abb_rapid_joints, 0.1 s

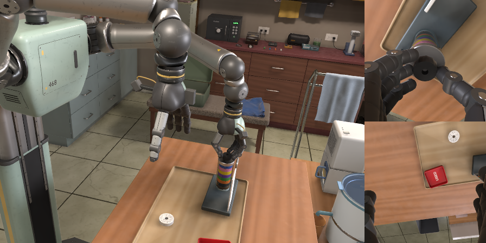R joints 137 21 -132 83 -75 45 52, 587 -202 383, 0 0 -100, 0 100 0, 126, tips 0 -75 145, 23 74 147, 0 74 147, -23 74 147. L joints 100 12 -112 54 -79 19 167, 673 148 170, 0 0 -100, -81 -58 0, 27, tips 0 22 145, 23 -17 145, 0 -22 147, -23 -18 146. Torso joints 817. Base. Camera 830 -824 760, -29 85 -44, 94 35 6
T_ROB_R: MoveAbsJ [137.4,20.6,-132.2,83.4,-74.8,45.5,52.3], vmax, fine, tool0;
T_ROB_R: g_MoveTo 126.1;
T_ROB_R: Set_thumb [0.0,-75.3,145.1];
T_ROB_R: Set_index [23.0,73.6,146.7];
T_ROB_R: Set_middle [0.0,73.6,146.7];
T_ROB_R: Set_ring [-23.0,73.6,146.7];
T_ROB_L: MoveAbsJ [99.6,11.8,-111.7,53.6,-79.5,19.0,167.4], vmax, fine, tool0;
T_ROB_L: g_MoveTo 26.9;
T_ROB_L: Set_thumb [0.0,22.4,145.4];
T_ROB_L: Set_index [23.0,-17.0,145.2];
T_ROB_L: Set_middle [0.0,-22.2,147.0];
T_ROB_L: Set_ring [-23.0,-18.3,146.0];
Set_torso [816.5];
Set_base [0.0,0.0,0.0];

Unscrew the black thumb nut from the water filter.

T_ROB_R: MoveAbsJ [137.3,20.6,-132.2,83.4,-74.8,45.4,52.3], vmax, fine, tool0;
T_ROB_L: MoveAbsJ [99.7,11.8,-111.7,53.5,-79.6,19.1,167.2], vmax, fine, tool0;
T_ROB_L: g_MoveTo 12.1;
T_ROB_L: Set_thumb [0.0,19.4,144.4];
T_ROB_L: Set_index [23.0,-18.6,146.2];
T_ROB_L: Set_middle [0.0,-19.2,146.0];
T_ROB_L: Set_ring [-23.0,-18.5,146.1];
Set_base [0.1,0.1,0.0];
